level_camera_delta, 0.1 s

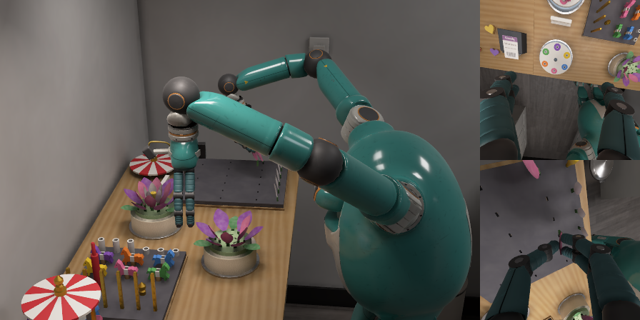R 23 1003 2102, 31 95 -8, 89 -32 -33, 1, tips 0 -9 145, 12 9 147, -12 9 147. L -120 708 1228, 0 100 -1, 2 1 100, 126, tips 0 75 145, 12 -74 147, -12 -74 147. Base. Camera 1148, -1 45 89, 100 2 0

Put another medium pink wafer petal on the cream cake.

R490494438502524502499t500504498i500497498m500497498 L500500500500500500500 B500500500
